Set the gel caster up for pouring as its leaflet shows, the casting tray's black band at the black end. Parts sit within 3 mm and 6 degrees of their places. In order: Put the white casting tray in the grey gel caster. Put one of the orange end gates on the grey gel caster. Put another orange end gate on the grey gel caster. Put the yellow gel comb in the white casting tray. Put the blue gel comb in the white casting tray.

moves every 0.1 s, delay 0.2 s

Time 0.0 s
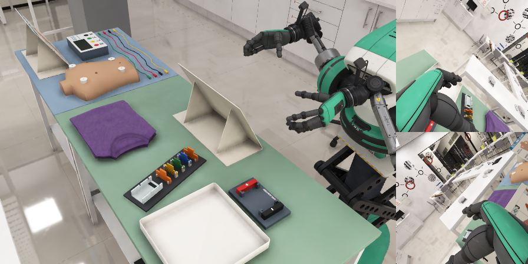C539 R554638529459524412409498542096t515488623i521606624m504606625r487607622l472604602e624659634 L569652463412525541537481591096t515512623i521394624m504394625r487393622l472396602e647688406

hold
L503499499499502499500
L508498498496505498500
L514497496494509497500
L519496496492512496500
R501499500 L522495494491514496500
L522495494490515496500
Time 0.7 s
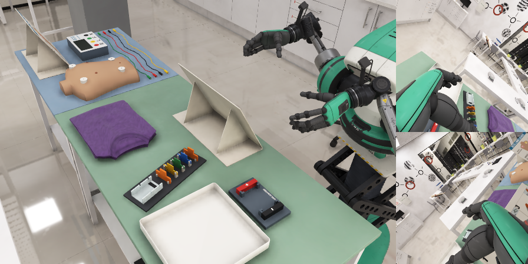C539 R554638529459524412409498542096t515488623i521606624m504606625r487607622l472604602e624659634 L575651462418532548546486588096t515512623i521394624m504394625r487393622l472396602e652688403

L522495495489516495500
L522495495489516495500
L522495495490515495500
L521495495491514495500
L518496497492512496500
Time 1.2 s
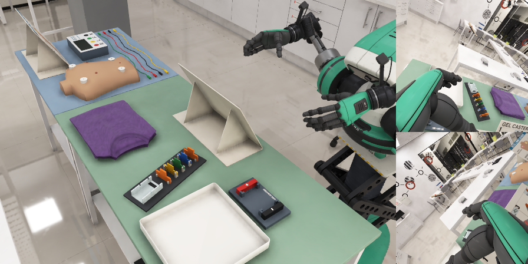C539 R554638529459524412409498542096t515488623i521606624m504606625r487607622l472604602e624659634 L587649459437548560567496574096t515512623i521394624m504394625r487393622l472396602e663688399

L513497498494509498500
L507498499497505499500
L503499499499502499500
hold
L500500500
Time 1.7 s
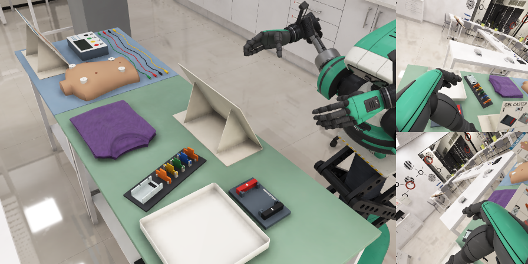C539 R554638529459524412409498542096t515488623i521606624m504606625r487607622l472604602e624659634 L593648458447556564577500564096t515512623i521394624m504394625r487393622l472396602e665688398

hold
B502498495
B507492484
B513484468
B519476452
B524470439
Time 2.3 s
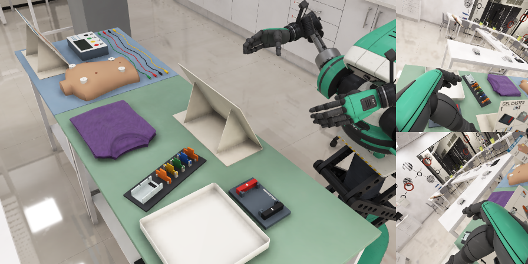C539 R552638535455524414411497546096t515488623i521606624m504606625r487607622l472604602e625659639 L587648463450556566579500561096t515512623i521394624m504394625r487393622l472396602e656688401

B528465431
B529463427
B528463427
B526466432
B523470441
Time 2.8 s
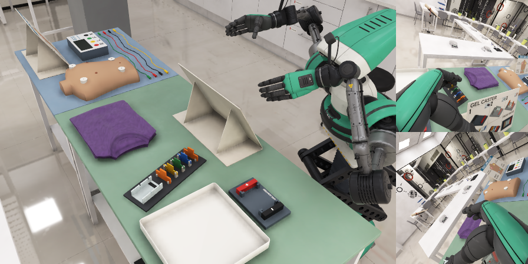C539 R538639580436524427425498566096t515488623i521606624m504606625r487607622l472604602e635659662 L555649501467556576592499540096t515512623i521394624m504394625r487393622l472396602e609688423

B519477454
B513485469
B506494486
hold
hold
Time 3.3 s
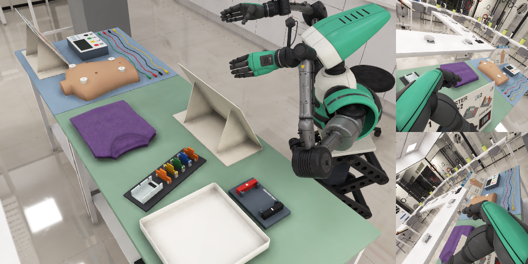C539 R536639608426524437435498576096t515488623i521606624m504606625r487607622l472604602e644659674 L542649528479557580596499527096t515512623i521394624m504394625r487393622l472396602e583688442

hold
hold
hold
hold
hold
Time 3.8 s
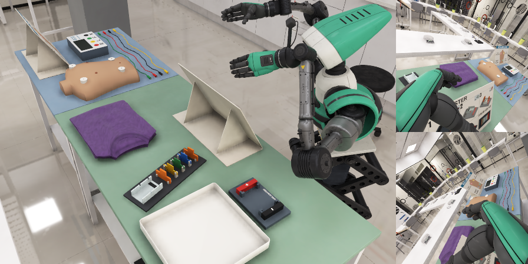C539 R536639607426524437435498576096t515488623i521606624m504606625r487607622l472604602e644659674 L542648527478556580596499527096t515512623i521394624m504394625r487393622l472396602e583688441

hold
Li499500500m500507500r500502500
Li497500500m500533494r500520501l501508504
Li495500500m501555473r501551487l503537506
Li495500500m502550457r502562457l507561486
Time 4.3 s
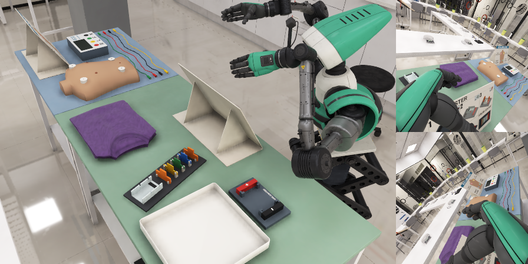C539 R537638606426524437435498576096t515488623i521606624m504606625r487607622l472604602e644659674 L542648526478556580596499527096t515512623i520394624m504406625r487399622l472397603e584688441

Lm502527461r502541448l506553460
Lr502514463l505526456
Lm500503492r501501487
Lm500500495
Lm500500496r500500498
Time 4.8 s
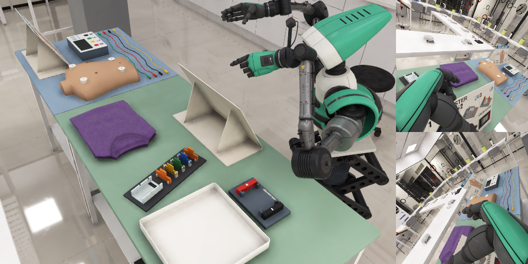C539 R537638606426524437435498576096t515488623i521606624m504606625r487607622l472604602e644659674 L543648526478556580596499527072t515512623i515395624m506457578r490460570l479462565e584688441

Ll500500498
Lr500500498
L497502498498501500500t500496501i500505502r500500498l500499497
L489507493494503501500
L479514487489505502500t500496501
L469521481484507504500
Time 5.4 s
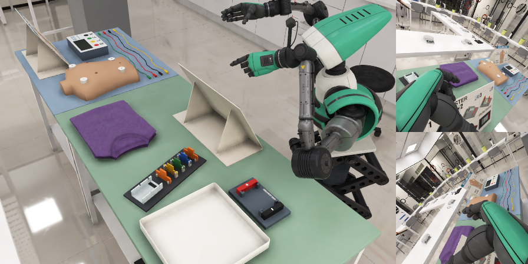C539 R537638606426524437435498576096t515488623i521606624m504606625r487607622l472604602e644659674 L542649526479558579597500526068t515510624i515397625m506457574r490460567l479461561e584689441

L463526477481508505500t500498500
L460529475479509505500
L459529474478509505500
L459529475478509505500
L459529475478509505500
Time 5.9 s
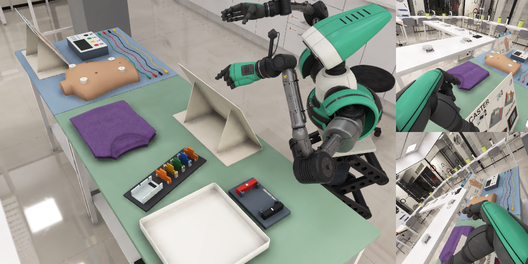C539 R537638606426524437435498576096t515488623i521606624m504606625r487607622l472604602e644659674 L525662515484578560599512510063t515506624i515400625m506457574r490460566l479461560e585693440

R500500500 L460530475478509506500
L460530475478509506500
L460530476477509506500
L459530476477509505500
L459530476478510505500
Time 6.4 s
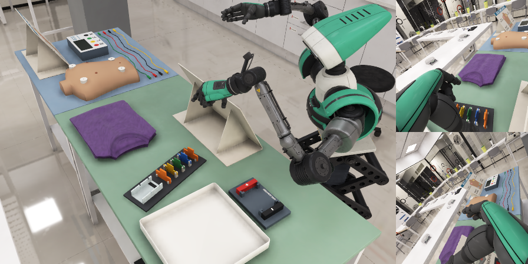C539 R537638606426524437435498576096t515488623i521606624m504606625r487607622l472604602e644659674 L504678500484594529597520487063t515506624i515400625m506457574r490460566l479461560e582695442

L460530476478510506500
L460530476478509506500e493500507
L460530475477509506500
L460531475477509506500
L460531476478510506500
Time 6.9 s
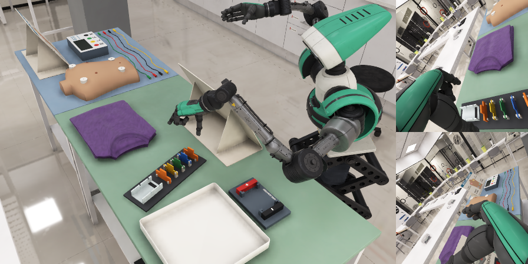C539 R537638606426524437435498576096t515488623i521606624m504606625r487607622l472604602e644659674 L482694486478597494591518463063t515506624i515400625m506457574r490460566l479461560e578695447

L460531476478510506500
L460531476478509507500
L461532476478509507500
L466533479480508506500
L477535486486506504500
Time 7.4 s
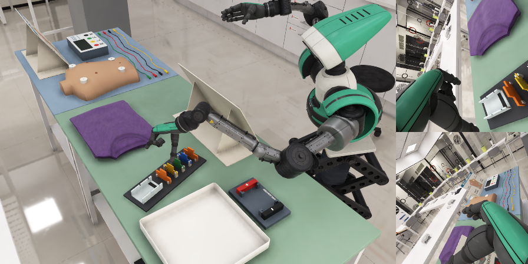C539 R537638606426524437435498576096t515488623i521606624m504606625r487607622l472604602e644659674 L462710472466586462582507443063t515506624i515400625m506457574r490460566l479461560e572697455

L488534493493503503500
L496528498
L499519500
L500510501
L500503501500500500500
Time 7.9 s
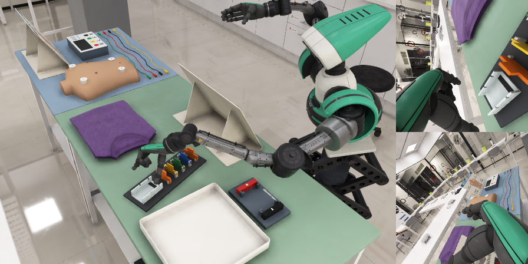C539 R537638606426524437435498576096t515488623i521606624m504606625r487607622l472604602e644659674 L453727467459577451577500436063t515506624i515400625m506457574r490460566l479461560e571703458

hold
hold
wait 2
L500499501
hold
L500499501
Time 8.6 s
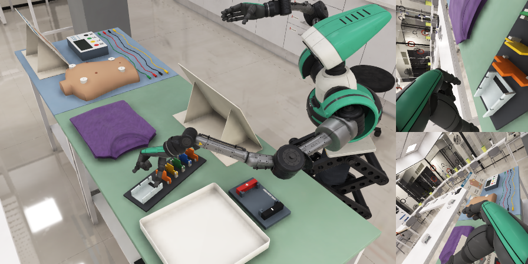C539 R537638606426524437435498576096t515488623i521606624m504606625r487607622l472604602e644659674 L453728467459577451577500436063t515506624i515400625m506457574r490460566l479461560e571703458

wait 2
L501508501t500497500
L502517503500501500500t500494500i500503500
L502524503t500494500e504507497
L502524503t500494500i500504500
L502522502t500494500i500504500
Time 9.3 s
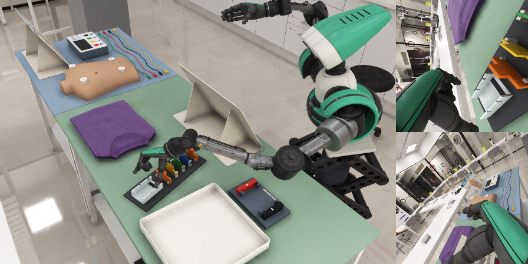C539 R537638606426524437435498576096t515488623i521606624m504606625r487607622l472604602e644659674 L453733468459577451577500436058t515502624i515402626m506457574r490460566l479461560e571705457

L501519501t500493500i500504500
L500515500t500494500i500504500
L500513500t500494500i500504500
Lt500495500i500504500
L501503500t500495500i500504500
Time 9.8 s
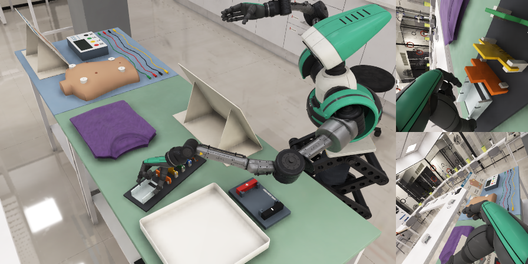C539 R537638606426524437435498576096t515488623i521606624m504606625r487607622l472604602e644659674 L453743469459577451577500436045t516493624i515408626m506457574r490460566l479461560e572708458

Lt500496500i500504500
Li500504500
Lt500502500i500504500
Li500504500
Lt500496500r500500499
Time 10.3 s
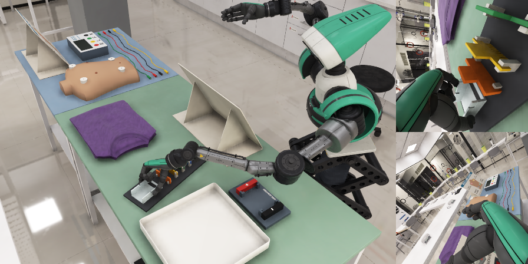C539 R537638606426524437435498576096t515488623i521606624m504606625r487607622l472604602e644659674 L454744469459577451577500436037t515488624i515414626m506457574r490460566l479461560e572709458

L500499500t501486499i501511499m500500497r500500497l500500498
Lt501478497i501519498
Lt501479497i501520498m500500497r500500497l501500497
Lt501477496i502523497m500500497r500500497
Lm500500497r500500497l501499497
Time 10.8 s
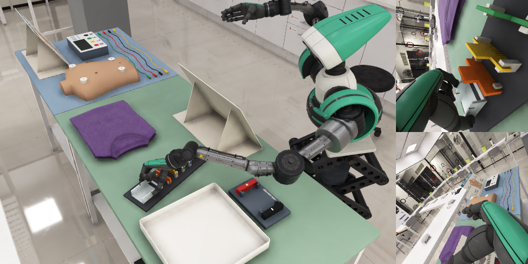C539 R537638606426524437435498576096t515488623i521606624m504606625r487607622l472604602e644659674 L453744469459577451577500436035t515486624i515417625m506457571r490460563l479461558e572709458

Lm500500497r500500497
Lm500500497r500500497l500500498
L500498500m500500497r500500497l500500498
L500489500
L500478500m500500497r500499498l500499498
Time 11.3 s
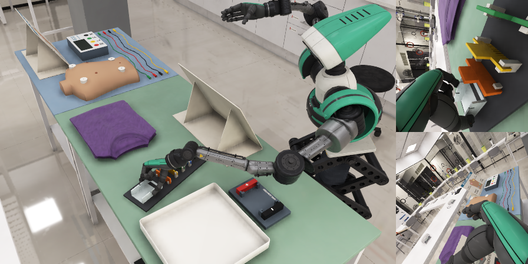C539 R537638606426524437435498576096t515488623i521606624m504606625r487607622l472604602e644659674 L453744469459577451577500436034t515486624i516417626m506456566r491460559l479460554e572709458

L501469500
L504465500500501501500
L517464501500505500500m500499499r499499499l500499499
L532465501500509500500
L545470501500513499500
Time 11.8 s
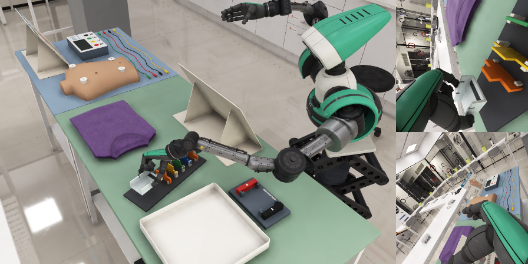C539 R536638607426524437435498576096t515488623i521606624m504606625r487607622l472604602e644659674 L456729469457577452575501434035t515486624i516417626m506456563r490459557l479459552e573704454

L551475501500514499500t502478496r500498499e537492462
L554478502501515499500e540489464
L554478503501515499500e542487467
L555480502501515499500
L555481502500515499500
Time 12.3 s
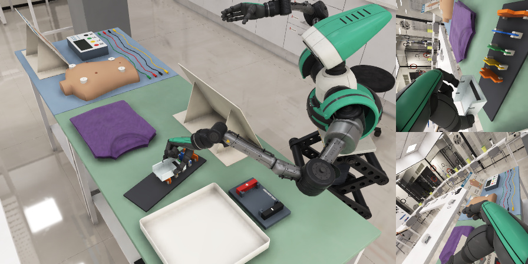C539 R537638606426524437435498576096t515488623i521606624m504606625r487607622l472604602e644659674 L480716470447576464557501418035t515486624i516417626m506455563r490457556l478458551e592700436

L555481501500516498500
L556482501501516498500
L556483501501516499500
L556485501501517499500
L557487501501518499500
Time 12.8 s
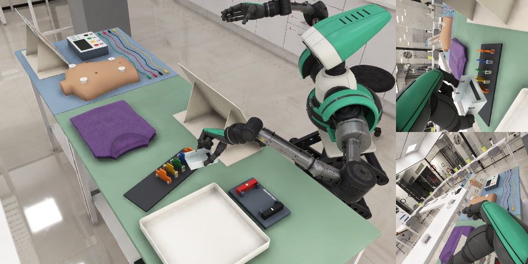C539 R537638606426524437435498576096t515488623i521606624m504606625r487607622l472604602e644659674 L508707472439577479532500405035t515486624i516417626m506455563r490457556l478458551e617690425

L557488500501519499500
L557491499500520499500
L556495497500522499500e544491506
L553500496501524499500
L549505494501526499500
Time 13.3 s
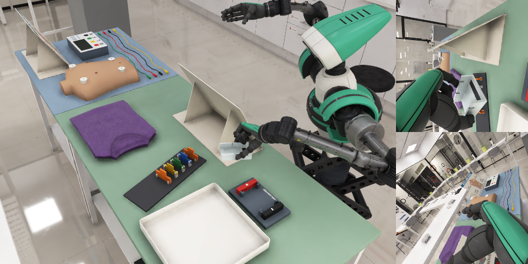C539 R537638606426524437435498576096t515488623i521606624m504606625r487607622l472604602e644659674 L537702472436577500499499400035t515486624i516417626m506455563r490457556l478458551e643678425

L541513491501527499500
L531518488501527499500
L520524484500527499500
L511529480500527499500
L502534477500527499500
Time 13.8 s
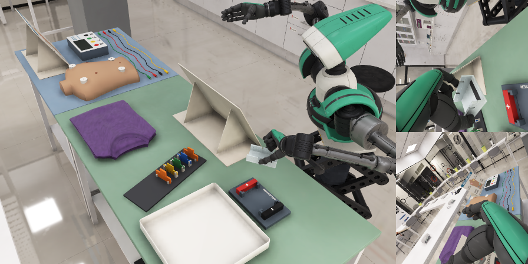C539 R537638606426524437435498576096t515488623i521606624m504606625r487607622l472604602e644659674 L557708468443577529454500411035t515486624i516417626m506455563r490457556l478458551e651680427

L494537474500526500500
L488539473499524500500
L486538474499521500500
L489532483499514500500
L495524492499507500500
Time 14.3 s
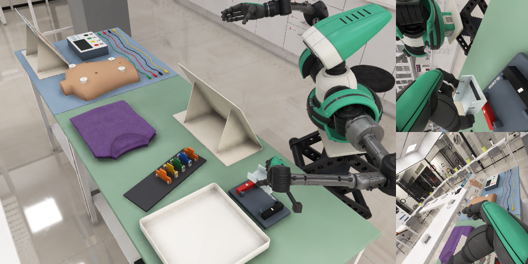C539 R537638606426524437435498576096t515488623i521606624m504606625r487607622l472604602e644659674 L554726456460576551421500439035t515486624i516417626m506455563r490457556l478458551e634685423

L499513498
L500505499
hold
hold
hold
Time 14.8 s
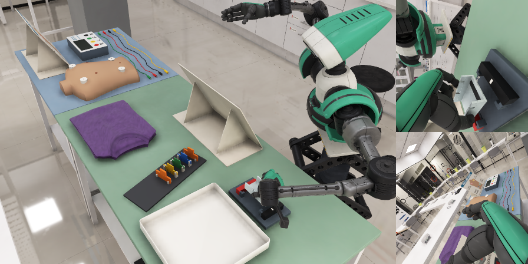C539 R537638606426524437435498576096t515488623i521606624m504606625r487607622l472604602e644659674 L553733454463577553417499444035t515486624i516417626m506455563r490457556l478458551e630686423

Lt503478496
L500500500
L500502500500501499500
L500505500
L500506500
L500505500
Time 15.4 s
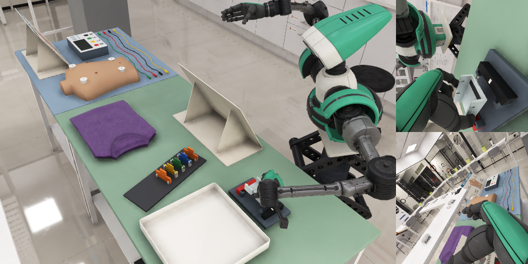C539 R537638606426524437435498576096t515488623i521606624m504606625r487607622l472604602e644659674 L553734454465577553417500445035t517486624i516417626m506455563r490457556l478458551e629687423

L500505500
L500505500
L500506500
L500505500t500478496
L500505500
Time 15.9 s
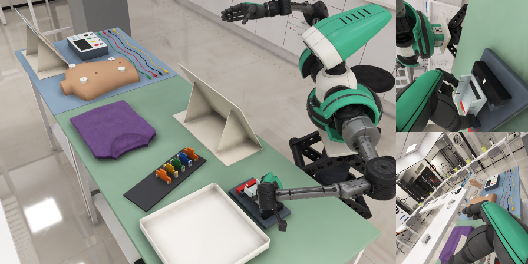C539 R537638606426524437435498576096t515488623i521606624m504606625r487607622l472604602e644659674 L553737454465577553417500445035t517486624i516417626m506455563r490457556l478458551e628687423

L500505500
L500506500
L500506500
L501506500
L501505500
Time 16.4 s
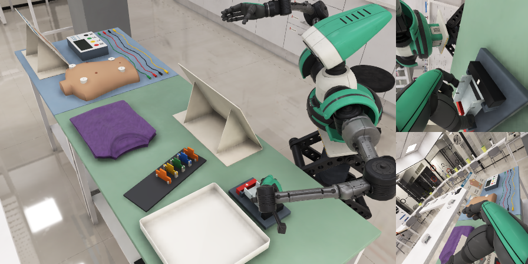C539 R537638606426524437435498576096t515488623i521606624m504606625r487607622l472604602e644659674 L553740454465577553417500445035t516486624i516417626m506455563r490457556l478458551e628687423

L500505500
L500504500
hold
hold
hold
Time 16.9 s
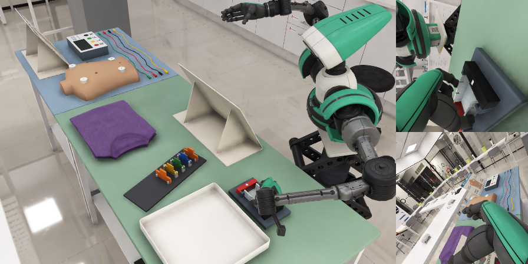C539 R537638606426524437435498576096t515488623i521606624m504606625r487607622l472604602e644659674 L553742454465577553417500444037t515487624i515416626m506455563r490457556l478458551e628687423

Lt501489499i500512499
Lt501500500i500500501
L500500500t500501500i500499500
Lt500501500i500499500
Lt500501500i500498500
Lt500502500i500498500
Lt500508500i500494500m500501504r500501504l500501501
Lt500507500i500497500m500500506l500502505
Li500499500m500500506r500502507l500501504
Lt500501500m500500506l500501503
Lm500501505r500500503l500500502
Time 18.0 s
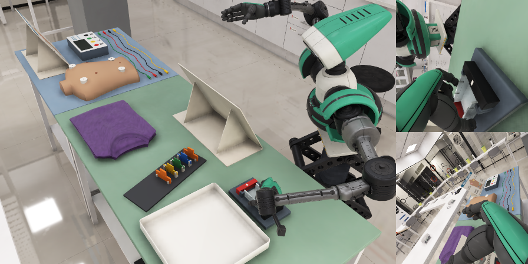C539 R537638606426524437435498576096t515488623i521606624m504606625r487607622l472604602e644659674 L553742454465577553417500444047t515495624i515410626m506456568r490459560l478460555e628687423

L500499500r500500502
Lm500500502r500500502l501500502
L500498500
L500492500r500500502l500500502
L500482500
L498470500500499500500l500500501
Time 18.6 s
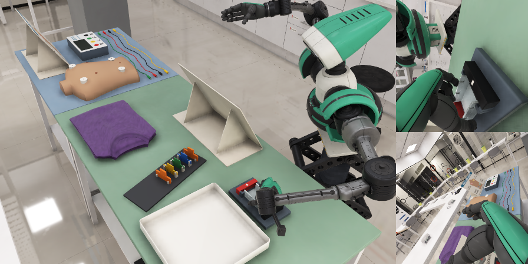C539 R537638606426524437435498576096t515488623i521606624m504606625r487607622l472604602e644659674 L553742454465577553417500444047t515495624i515411626m506457574r490459565l479460558e628687423

L494461501500496499500
L485460504500489499500l501501501
L474465506500481499500
L464470508500476500500
L459472509500474500500
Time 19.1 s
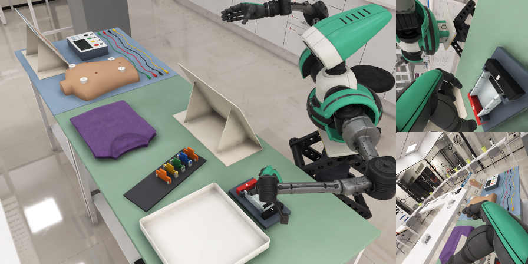C539 R537638606426524437435498576096t515488623i521606624m504606625r487607622l472604602e644659674 L549725455460578549423501436047t515495624i515411626m506456574r490459566l479461560e628686423

L456474510500474500500
L454477510500474500500
L454481511500475500500
L455485511500476500500
L461489509499480501500
